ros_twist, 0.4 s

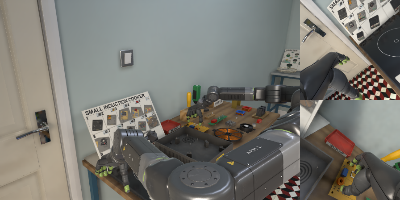R 674 -211 66, -1 1 -100, 100 9 -1, 43, tips 15 7 124, 15 87 125, 6 44 74, -10 40 66, -22 39 59. L 453 470 133, 0 0 -100, -100 -1 0, 96, tips 15 12 123, 21 -106 124, 4 -106 125, -13 -107 122, -28 -104 102. Base. Camera -103 781 627, 73 -61 -32, -64 -76 -2

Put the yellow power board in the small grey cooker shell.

right_twist: {linear: {x: 0.001, y: 0.000, z: -0.081}, angular: {x: 0.00, y: -0.02, z: 0.00}}
right_gripper: {position: 0.043}
right_thumb: {thumb_x: 0.000, thumb_y: 0.000, thumb_z: 0.000}
right_index: {index_x: 0.000, index_y: 0.000, index_z: 0.000}
right_middle: {middle_x: 0.000, middle_y: 0.000, middle_z: 0.000}
right_ring: {ring_x: 0.000, ring_y: 0.000, ring_z: 0.000}
right_little: {little_x: 0.000, little_y: 0.000, little_z: 0.000}
left_twist: {linear: {x: 0.000, y: 0.000, z: 0.000}, angular: {x: 0.00, y: 0.00, z: 0.00}}
left_gripper: {position: 0.096}
left_thumb: {thumb_x: 0.000, thumb_y: 0.000, thumb_z: 0.000}
left_index: {index_x: 0.000, index_y: 0.000, index_z: 0.000}
left_middle: {middle_x: 0.000, middle_y: 0.000, middle_z: 0.000}
left_ring: {ring_x: 0.000, ring_y: 0.000, ring_z: 0.000}
left_little: {little_x: 0.000, little_y: 0.000, little_z: 0.000}
cmd_vel: {linear: {x: 0.000, y: 0.000}, angular: {z: 0.000}}
